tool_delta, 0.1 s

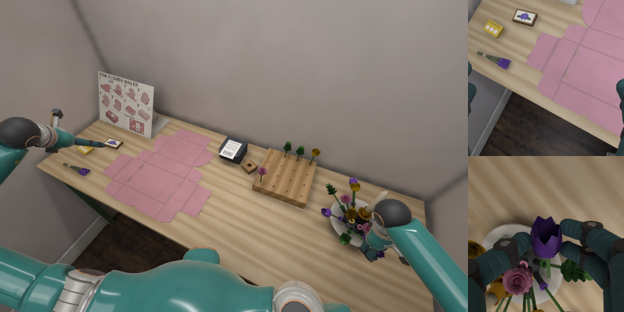R 432 702 202, 30 95 -7, -90 25 -37, 24, tips 0 -22 145, 12 20 147, -12 20 147. L -538 512 502, -17 77 62, 97 23 -1, 126, tips 0 75 145, 12 -74 147, -12 -74 147. Base. Camera 898, -1 76 64, 100 2 0

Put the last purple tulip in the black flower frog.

R532488535492505519485t500502499i500498500m500498500 L500500500500500500500 B500500500
